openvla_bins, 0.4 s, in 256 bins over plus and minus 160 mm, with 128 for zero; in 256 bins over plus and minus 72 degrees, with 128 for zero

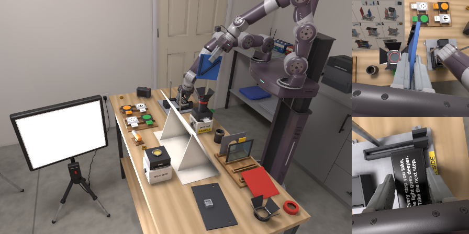R 46 -128 1643, -21 53 83, 93 -17 34, 57. L 186 -306 1274, -62 73 30, -17 -50 85, 10. Base. Camera 810, 4 -85 -53

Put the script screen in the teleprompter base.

127 140 136 128 128 128 128 128 128 128 128 128 128 0 128 128 128
